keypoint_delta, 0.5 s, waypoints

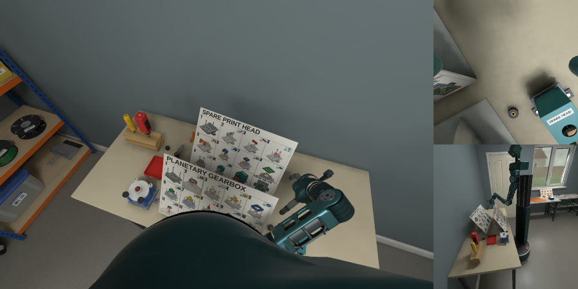R 303 709 242, 6 99 10, 10 9 -99, 144, tips 0 -81 153, 70 40 152, -69 40 153. Base. Camera 861, 0 82 57, 100 0 0

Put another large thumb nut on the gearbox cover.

R483568476515508485489492491t500500500i500500500m500500500 B500500500
